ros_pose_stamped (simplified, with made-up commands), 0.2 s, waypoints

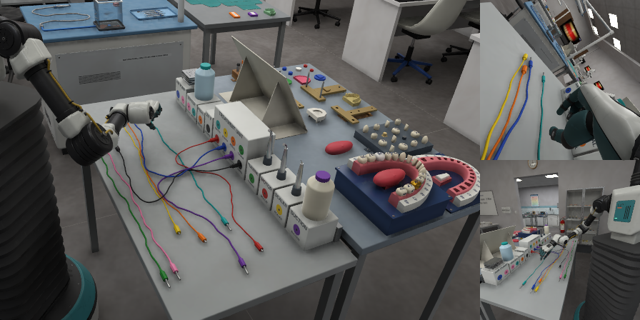R 420 -382 77, 47 -13 -87, 80 48 36, 13, tips 15 27 124, 15 67 125, 6 43 74, -10 40 66, -21 39 59. Base. Camera -1025 -1059 1022, 80 18 -57, 28 -96 9
pose: {position: {x: 0.4195, y: -0.3815, z: 0.0768}, orientation: {x: 0.503, y: 0.827, z: 0.068, w: 0.243}}
gripper: {position: 0.0130}
thumb: {thumb_x: 0.0149, thumb_y: 0.0269, thumb_z: 0.1244}
index: {index_x: 0.0149, index_y: 0.0668, index_z: 0.1255}
middle: {middle_x: 0.0063, middle_y: 0.0430, middle_z: 0.0739}
ring: {ring_x: -0.0100, ring_y: 0.0400, ring_z: 0.0662}
little: {little_x: -0.0212, little_y: 0.0395, little_z: 0.0591}
base: {forward: 0.0000, left: 0.0000, turn_left: 0.000}

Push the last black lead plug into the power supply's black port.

pose: {position: {x: 0.4128, y: -0.3701, z: 0.0731}, orientation: {x: 0.426, y: 0.865, z: 0.059, w: 0.258}}
gripper: {position: 0.0132}
thumb: {thumb_x: 0.0151, thumb_y: 0.0270, thumb_z: 0.1244}
index: {index_x: 0.0148, index_y: 0.0664, index_z: 0.1254}
middle: {middle_x: 0.0063, middle_y: 0.0433, middle_z: 0.0734}
ring: {ring_x: -0.0101, ring_y: 0.0401, ring_z: 0.0660}
little: {little_x: -0.0209, little_y: 0.0395, little_z: 0.0591}
